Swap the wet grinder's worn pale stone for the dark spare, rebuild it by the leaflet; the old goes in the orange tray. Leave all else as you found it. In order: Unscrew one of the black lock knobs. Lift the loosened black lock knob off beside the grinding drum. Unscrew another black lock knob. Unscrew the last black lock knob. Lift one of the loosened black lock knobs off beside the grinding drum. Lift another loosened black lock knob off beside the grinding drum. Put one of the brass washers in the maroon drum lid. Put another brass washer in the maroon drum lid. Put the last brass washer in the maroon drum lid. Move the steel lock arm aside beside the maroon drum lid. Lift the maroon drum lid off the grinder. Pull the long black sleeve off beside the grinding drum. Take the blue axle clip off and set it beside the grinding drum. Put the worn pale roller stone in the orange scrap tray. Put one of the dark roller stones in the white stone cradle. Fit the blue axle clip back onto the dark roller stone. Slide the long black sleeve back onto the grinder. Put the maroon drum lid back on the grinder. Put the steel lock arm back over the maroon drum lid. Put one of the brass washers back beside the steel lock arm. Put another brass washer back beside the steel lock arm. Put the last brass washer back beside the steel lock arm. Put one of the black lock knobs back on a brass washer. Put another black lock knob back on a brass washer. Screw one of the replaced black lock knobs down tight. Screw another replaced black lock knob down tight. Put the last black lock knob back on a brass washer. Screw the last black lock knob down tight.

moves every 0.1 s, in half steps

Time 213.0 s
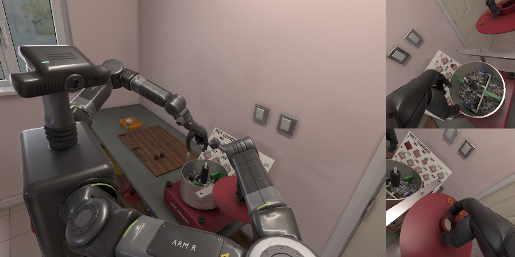C525 R550617388500600499570500572041t516517624i524573625m507574625r490543556l478542551e534569291 L511622458500600500400500492029t515484624i515423625m506456576r490460565l478461560e415553482

R456494592500484500500e522468584 L425492571500494500500
R455496589502482501500e516476587 L426492569e410540530
R454494591503482499500e512478587 L426492569501496503500
R454496591500484500500e509484590 L425494571501494503500
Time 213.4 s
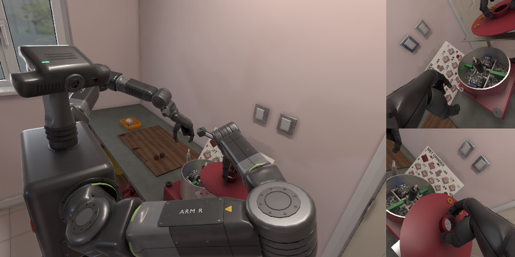C525 R541616408500600499560500580041t516517624i524573625m507574625r490543556l478542551e538563310 L495621474500600500401500488029t515484624i515423625m506456574r490460566l478461560e395560488

R456494592502482501500e503486592 L427490572500494500500
R456496592503482499500e498490590 L435492564500496500500e428544507
R455496589503484499500e493492590 L447494550500496500500e446546504
R455498589500482500500e489498591 L466496531
